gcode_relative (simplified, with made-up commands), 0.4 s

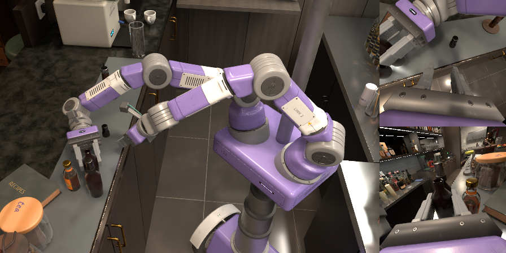R 612 -240 82, 30 94 -14, 95 -31 0, 42. L 470 -262 81, 21 -63 -74, -95 -31 0, 42. Camera 842 473 890, -48 -55 -68, -77 64 2

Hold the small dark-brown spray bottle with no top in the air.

T1 G91 G1 X-45.7 Y-33.7 Z45.3 A0.1 B-0.1 C2.6 S32.3
